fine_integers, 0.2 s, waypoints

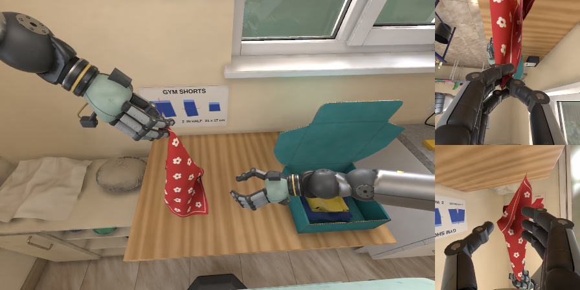R 402 -92 210, 23 88 -42, -97 26 0, 45, tips 0 -32 145, 23 31 147, 0 31 146, -23 31 147. L 432 100 450, 0 -67 -74, 100 2 -1, 0, tips 0 2 144, 23 1 144, 0 -12 150, -23 3 144. Base. Camera 132 -5 721, 66 -4 -75, -6 -100 0
40191,-9158,20975,-12842,16658,8176,4473,0,-3178,14485,2303,3053,14665,0,3064,14648,-2303,3058,14692,43236,9963,44991,17749,18138,-6930,0,0,195,14393,2303,144,14381,0,-1194,15006,-2303,337,14385,0,0,0

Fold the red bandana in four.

40091,-9163,21302,-12455,17153,8636,4476,0,-3143,14480,2303,3007,14658,0,3009,14641,-2303,3011,14685,43372,10042,44921,18916,16631,-6377,0,0,-642,13985,2303,226,14391,0,433,14361,-2303,328,14384,22,-3,-1
